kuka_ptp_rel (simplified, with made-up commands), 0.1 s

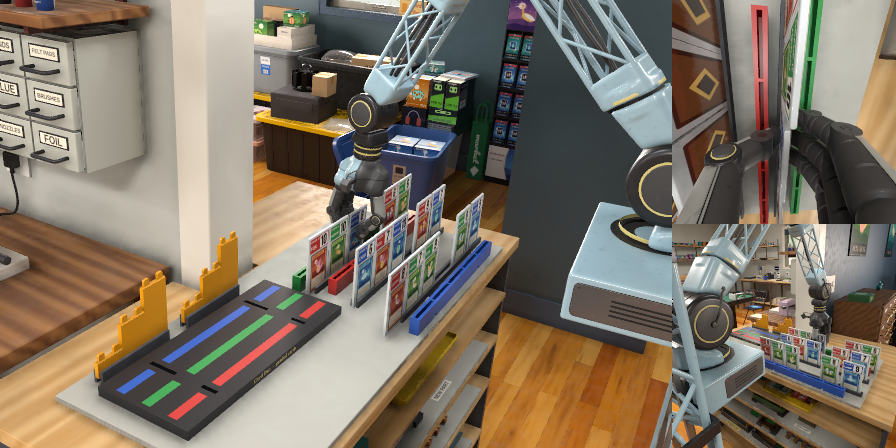R joints 4 36 -5 115 8 25 -12, 668 -86 99, 8 -1 -100, 100 -6 8, 0, tips 0 -14 175, 30 9 177, 0 9 178, -30 9 178. Torso joints 583. Base. Camera 92 1245 743, 39 -83 -40, -89 -45 5

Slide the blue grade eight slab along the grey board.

PTP_REL {A1 -0.01, A2 0.02, A3 0.03, A4 0.06, A5 0.00, A6 -0.08, A7 0.03}
